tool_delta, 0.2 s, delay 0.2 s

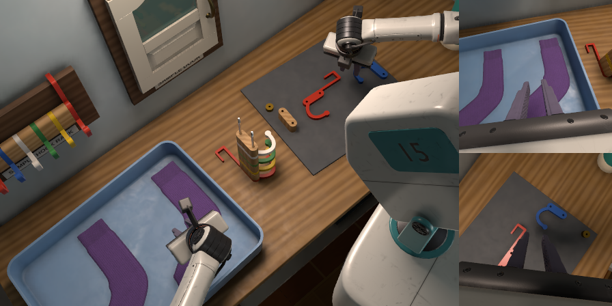R 252 1223 919, 16 94 29, 89 -1 -46, 30. L -201 1184 437, -36 82 45, 78 0 63, 27. Base. Camera 1331, -7 88 47, 100 8 0

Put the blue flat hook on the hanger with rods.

R564504547488501533500 L500500500 B500500500
